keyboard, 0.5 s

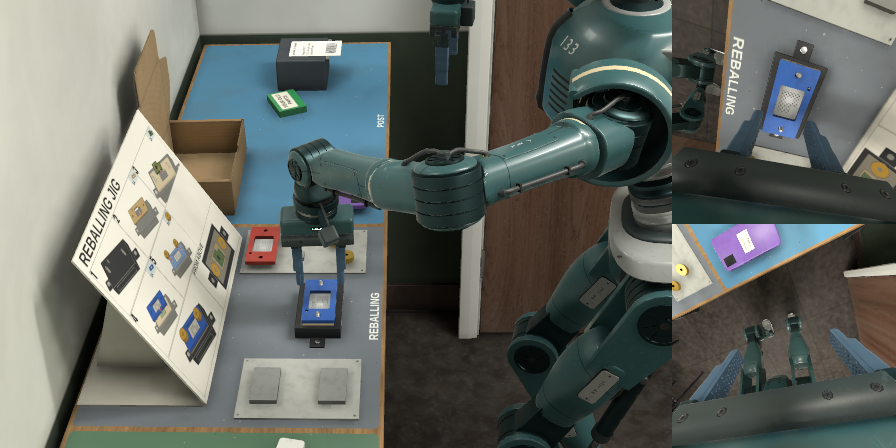R 163 824 1691, 0 100 0, 23 0 97, 110. L -65 1010 1329, 0 100 0, -100 0 -1, 53. Base. Camera 1929, -2 57 82, 100 4 0

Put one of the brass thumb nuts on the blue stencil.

L> d14 r3 w109 q18 x11
